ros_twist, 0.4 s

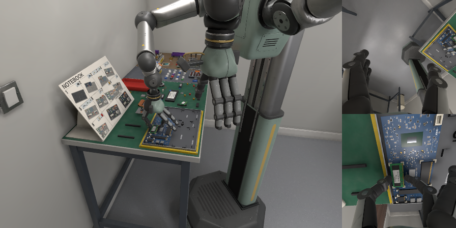R 441 -50 40, 0 -1 -100, -86 51 0, 27, tips 0 -25 146, 23 102 129, 0 20 147, -23 100 131. L 397 362 359, 0 0 -100, 1 -100 0, 126, tips 0 76 145, 23 -74 147, 0 -74 147, -23 -74 147. Base. Camera 647 772 620, -28 -81 -52, -94 33 0

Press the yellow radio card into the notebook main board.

right_twist: {linear: {x: 0.000, y: -0.045, z: 0.135}, angular: {x: 0.00, y: 0.00, z: 0.00}}
right_gripper: {position: 0.035}
right_thumb: {thumb_x: 0.000, thumb_y: -0.002, thumb_z: -0.003}
right_index: {index_x: 0.000, index_y: 0.000, index_z: 0.000}
right_middle: {middle_x: 0.000, middle_y: 0.008, middle_z: -0.002}
right_ring: {ring_x: 0.000, ring_y: 0.000, ring_z: 0.000}
left_twist: {linear: {x: 0.000, y: 0.000, z: 0.000}, angular: {x: 0.00, y: 0.00, z: 0.00}}
left_gripper: {position: 0.126}
left_thumb: {thumb_x: 0.000, thumb_y: 0.000, thumb_z: 0.000}
left_index: {index_x: 0.000, index_y: 0.000, index_z: 0.000}
left_middle: {middle_x: 0.000, middle_y: 0.000, middle_z: 0.000}
left_ring: {ring_x: 0.000, ring_y: 0.000, ring_z: 0.000}
cmd_vel: {linear: {x: 0.000, y: 0.000}, angular: {z: 0.000}}
